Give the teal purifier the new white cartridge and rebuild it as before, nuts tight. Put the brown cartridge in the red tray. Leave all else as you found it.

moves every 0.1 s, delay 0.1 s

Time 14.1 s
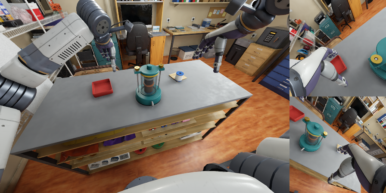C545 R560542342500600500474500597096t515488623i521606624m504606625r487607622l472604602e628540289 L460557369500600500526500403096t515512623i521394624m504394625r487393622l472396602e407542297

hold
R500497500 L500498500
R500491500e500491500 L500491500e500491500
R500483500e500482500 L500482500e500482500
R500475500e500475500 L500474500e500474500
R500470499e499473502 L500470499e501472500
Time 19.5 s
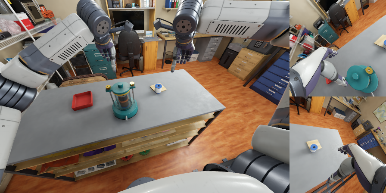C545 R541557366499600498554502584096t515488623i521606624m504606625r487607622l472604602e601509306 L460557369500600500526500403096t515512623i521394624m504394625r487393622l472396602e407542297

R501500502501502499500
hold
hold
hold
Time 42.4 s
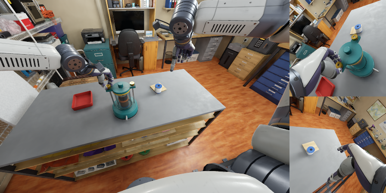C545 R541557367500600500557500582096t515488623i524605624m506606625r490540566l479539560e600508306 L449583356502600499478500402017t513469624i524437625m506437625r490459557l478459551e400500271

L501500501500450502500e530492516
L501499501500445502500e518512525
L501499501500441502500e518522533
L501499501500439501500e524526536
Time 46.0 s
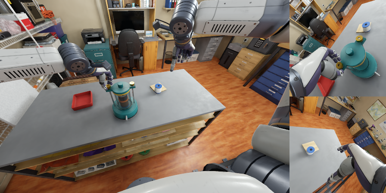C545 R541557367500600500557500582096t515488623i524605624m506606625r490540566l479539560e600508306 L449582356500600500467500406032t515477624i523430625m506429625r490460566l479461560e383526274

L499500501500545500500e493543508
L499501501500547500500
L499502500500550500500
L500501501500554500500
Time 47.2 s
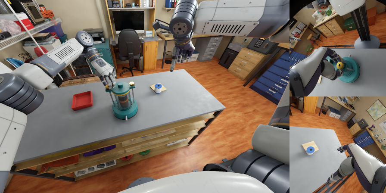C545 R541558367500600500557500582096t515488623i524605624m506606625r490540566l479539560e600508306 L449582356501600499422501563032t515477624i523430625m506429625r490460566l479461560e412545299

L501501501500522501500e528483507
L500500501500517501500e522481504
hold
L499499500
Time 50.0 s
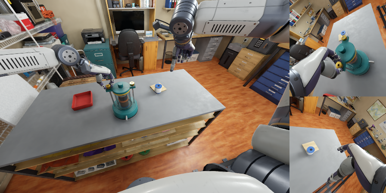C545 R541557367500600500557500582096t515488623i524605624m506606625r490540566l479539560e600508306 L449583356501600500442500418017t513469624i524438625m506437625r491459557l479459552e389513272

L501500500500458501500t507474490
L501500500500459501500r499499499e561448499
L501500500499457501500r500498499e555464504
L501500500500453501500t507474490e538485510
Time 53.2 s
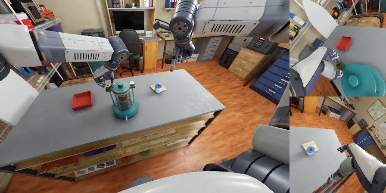C545 R541557367500600500557500582096t515488623i524605624m506606625r490540566l479539560e600508306 L449582356500600501593500462032t515477624i524429626m506430625r490460564l479461558e412513289

L500501498500561500500
L499500499500561500500r500500501
L499500499500560500500e452517472
L499501500499559499500
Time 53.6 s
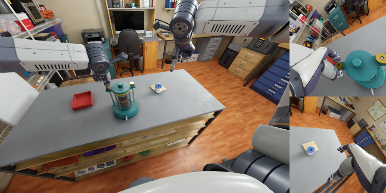C545 R541557367500600500557500582096t515488623i524605624m506606625r490540566l479539560e600508306 L449581356500600500536500407032t515477624i524429626m506430625r490460566l479461559e393516279

L499501500500554499500
L499501501500550499500
L499501501500546499500
L499501502500545500500e488536502
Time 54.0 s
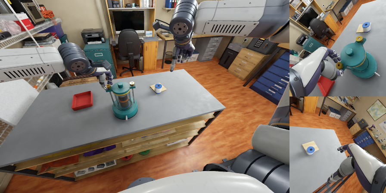C545 R541557367500600500557500582096t515488623i524605624m506606625r490540566l479539560e600508306 L449582356500600500468500405032t515477624i524429626m506430625r490460566l479461559e383526274

L499501501500546500500e493543508
L499501501500547500500
L499501500499550499500
L500500501500554500500
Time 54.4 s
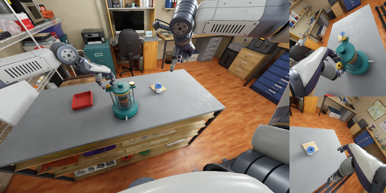C545 R541557367500600500557500582096t515488623i524605624m506606625r490540566l479539560e600508306 L449582356500600500420500441032t515477624i524429626m506430625r490460566l479461559e383540278

L501501500500557500500e532516533
L501501501500560500500
L501501501500562500500
L501500501500558500500
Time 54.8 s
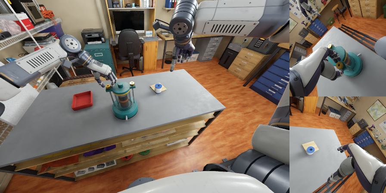C545 R541557367500600500557500582096t515488623i524605624m506606625r490540566l479539560e600508306 L449582356500600499401500512032t515477624i524429626m506430625r490460566l479461559e397546291

L501500500500545500500e548494526
L500499500500532501500
L499499500501524502500
L499500500500523501500
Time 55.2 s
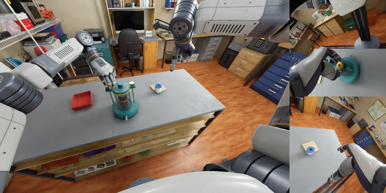C545 R541557367500600500557500582096t515488623i524605624m506606625r490540566l479539560e600508306 L449581356501600499422501563032t515477624i524429626m506430625r490460566l479461559e412544299

L500501500500522501500e527485508
L500500500500516501500e520480505
L500499501501508501500
hold
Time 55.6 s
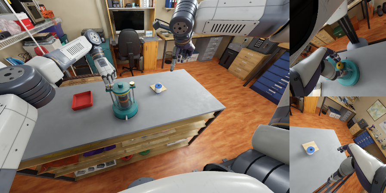C545 R541557367500600500557500582096t515488623i524605624m506606625r490540566l479539560e600508306 L449582356500600500440500580032t515477624i524429626m506430625r490460566l479461559e420539301

hold
hold
hold
L500501499t500499501i500503500m500501501
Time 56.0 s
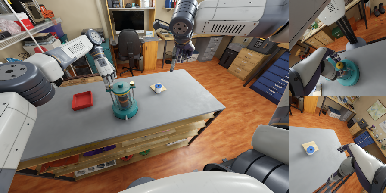C545 R541557367500600500557500582096t515488623i524605624m506606625r490540566l479539560e600508306 L449582356500600500441500581032t515477624i524429626m506430625r490460566l479461559e421539301

L500501499500499500500t500496501i500506500m500504501
L499502499t500495500
L500502500500498500500t500494500i500506500m500506500
L500501500500498500500t500494500i500506500m500506500
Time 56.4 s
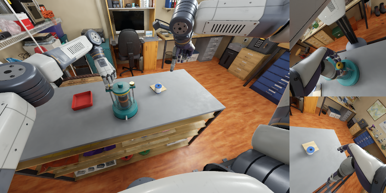C545 R541557367500600500557500582096t515488623i524605624m506606625r490540566l479539560e600508306 L449582356500600500440500580024t515473625i524435626m506433626r490460566l479461559e419539301

L500500500500497500500t500498500i500506500m500506500
L500500500500495500500t501494498i499503498m500503498
L500501500500490500500t502483494i498507497m499507496r500500498l500500498
L499501501500473500500t503472490i498512495m499511494r500500497
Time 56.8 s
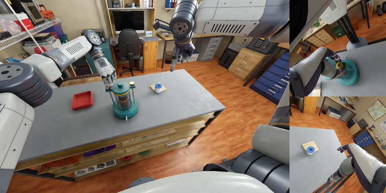C545 R541557367500600500557500582096t515488623i524605624m506606625r490540566l479539560e600508306 L449582356499600500436500577020t515472625i524438626m507436626r490460566l479461559e417539301

L499500501500454500500t503471489i498513495m499513494l501500497e449496477
L499499500500442500500i498514495r500500497
L500499499500438499500m500514494r500500497l501499498e440489462
L500499500501438499500t503474490l500499498
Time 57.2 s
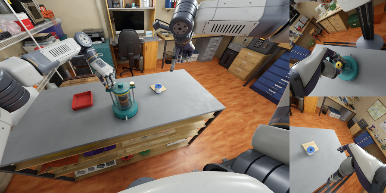C545 R541557367500600500557500582096t515488623i524605624m506606625r490540566l479539560e600508306 L449583356499600499404499529017t515469624i524438625m506436625r490460562l479461556e397538290

L500499500501438499500r500500497l500500498e457478459
L500499500501442500500l500500498
L500499500501446499500r500499497l500499498e484464470
L500499500501450499500
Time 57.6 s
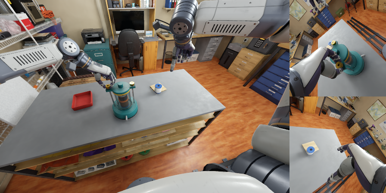C545 R541557367500600500557500582096t515488623i524605624m506606625r490540566l479539560e600508306 L449583356499600499412499453017t515470624i524438625m507436625r491460559l479460554e385528277

L500499500500454499500e511448482
L501500500500456500500m498514494r499499498l500499498
L501499500500457500500e542436493
L501499499500457500500
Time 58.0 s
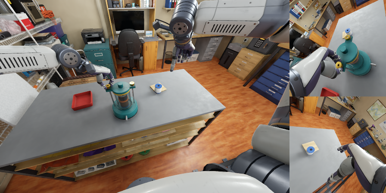C545 R541557367500600500557500582096t515488623i524605624m506606625r490540566l479539560e600508306 L449582356500600500454500411017t515470624i524438625m506436625r490459557l478458552e393507271

L500499500500457500500r500498499e553452500
L500500500500454500500e541475507
L500500500500450500500e525496515
L500500500500445500500e515514524
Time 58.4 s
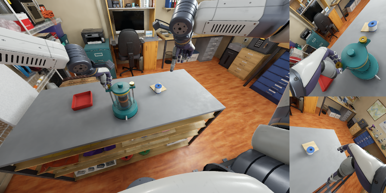C545 R541557367500600500557500582096t515488623i524605624m506606625r490540566l479539560e600508306 L449582356500600500510500401017t514469624i524438625m506436625r490457556l478458551e408495273

L500499500500442500500e515523531
L500499500500439500500e517531536
L500499500500438500500e518539539
L500499500499438500500
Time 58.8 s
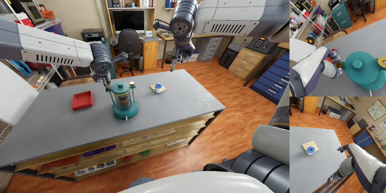C545 R541557367500600500557500582096t515488623i524605624m506606625r490540566l479539560e600508306 L449582356501600501576500435017t515470624i524438625m506436625r490457556l478458551e414506286

L499499500499439500500
L500499499499439500500
L500499499500438501500
L500499500500440500500
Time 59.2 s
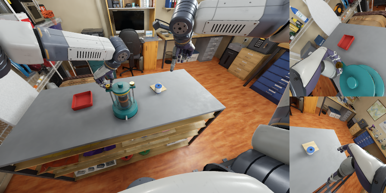C545 R541557367500600500557500582096t515488623i524605624m506606625r490540566l479539560e600508306 L449582356500600501599500511017t515470624i524438625m506436625r490457556l478458551e427516296

L500500499499441500500e530526516
L500500499500451500500e529514510
L500499499500471501500
hold
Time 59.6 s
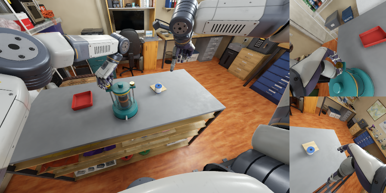C545 R541557367500600500557500582096t515488623i524605624m506606625r490540566l479539560e600508306 L449582356500600500568500573017t515470624i524438625m506437625r490457556l478458551e437523300

hold
hold
L501498500500502500500t501485495i499507498m500508497
L501497499500503500500t500499500i500501500m500501500
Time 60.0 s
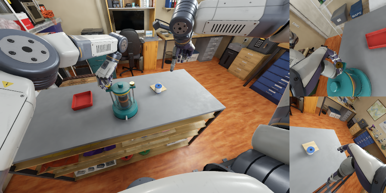C545 R541557367500600500557500582096t515488623i524605624m506606625r490540566l479539560e600508306 L449582356499600500565500576018t515470624i524438625m506437625r490457556l478458551e438523300

L500497499500506500500t500502500i500498500m500498500
L500497499500511500500t500504500i500496500m500496500
L500499500500528500500t499506499i499493499m500493499r500501502l500501501e481494495
L500499500501546499500t499506500i499493500m500495500r500502504l500502504e469489492
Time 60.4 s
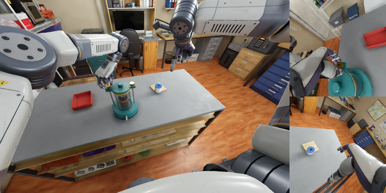C545 R541557367500600500557500582096t515488623i524605624m506606625r490540566l479539560e600508306 L449582356499600500577501564026t515474624i524434625m506433625r490457556l478458551e435521300

L499500500501558499500t500503500i500496500r500503505l501503504
L499499500500562500500r500502506l501501505
L500499499500562500500t500499500r500501504
L501499499500561500500l500500502
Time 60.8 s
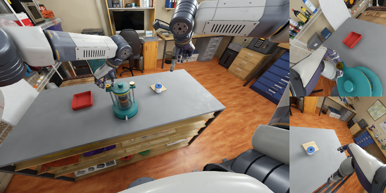C545 R541557367500600500557500582096t515488623i524605624m506606625r490540566l479539560e600508306 L449582356500600500600500491033t515477624i524430625m506430625r490460562l479460556e421514294

L500500499500561500500m501500500r500500502l500500502
L499501499500561500500r500500502
L499501500500562499500r500500502l500500502e448504471
L499500499500561499500r500500502
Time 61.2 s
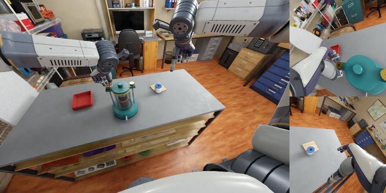C545 R541557367500600500557500582096t515488623i524605624m506606625r490540566l479539560e600508306 L449582356500600500562500422032t515477624i524430625m507430625r490460565l478461558e402513284

L500500499500560499500e453515471
L499500499500559500500
L499501501500554500500
L498501501500550499500
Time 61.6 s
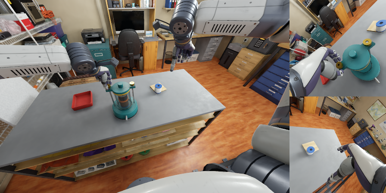C545 R541557367500600500557500582096t515488623i524605624m506606625r490540566l479539560e600508306 L449581356499600500490500400032t515477624i524430625m507430625r490460566l478461559e387520275

L499501501500546499500
L499501501500545499500e486538501
L500500501500545499500e494543510
L499501501499547500500
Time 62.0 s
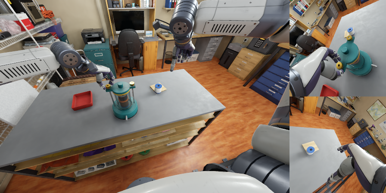C545 R541557367500600500557500582096t515488623i524605624m506606625r490540566l479539560e600508306 L449581356500600500435500424032t515477624i524430625m507430625r490460566l478461559e381534275

L499501501500550500500
L500501501500554500500
L500501501500558500500e533517534
L501500501500560500500
